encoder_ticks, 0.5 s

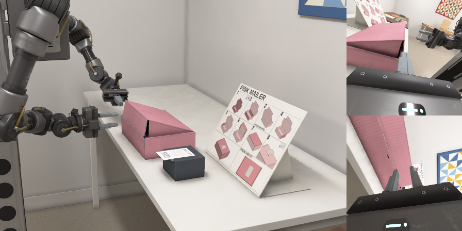R joints -28 7 -55 102 46 18 -97, 299 -47 912, 99 14 -4, 4 1 100, 30. L joints 50 53 -115 89 17 47 -131, 379 193 908, 2 -99 -14, -100 -3 8, 0. Torso joints 870. Base. Camera -32 -1623 1412, 33 90 -29, 94 -34 1
1726,2128,1418,3214,2574,2257,947,30,2615,2647,737,3062,2246,2582,554,0,870,0,0,2048

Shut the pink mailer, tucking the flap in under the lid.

1706,2186,1457,3246,2579,2252,997,30,2768,2700,673,3208,2100,2417,516,0,870,0,0,2048
